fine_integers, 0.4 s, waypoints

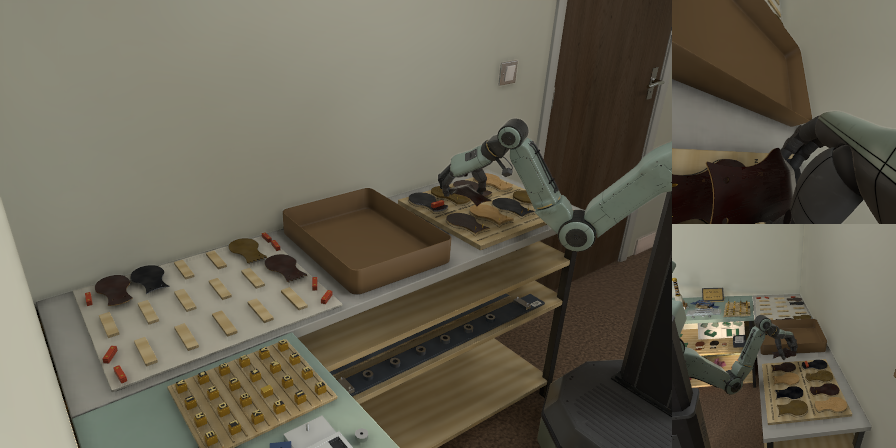R 357 -527 132, -31 -31 -90, 73 -69 -1, 82, tips 19 5 148, 31 106 150, 8 106 150, -13 49 78. Base. Camera 1605 670 879, -48 -75 -45, -84 55 -2
35746,-52729,13160,26719,11554,-6199,8196,1916,482,14838,3069,10602,14999,795,10572,14976,-1338,4865,7796,0,0,0

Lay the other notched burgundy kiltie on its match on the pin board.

35678,-52366,6487,26978,11370,-5840,7964,1931,609,14942,3046,10355,15020,794,10579,14979,-1335,4855,7758,-25,0,2
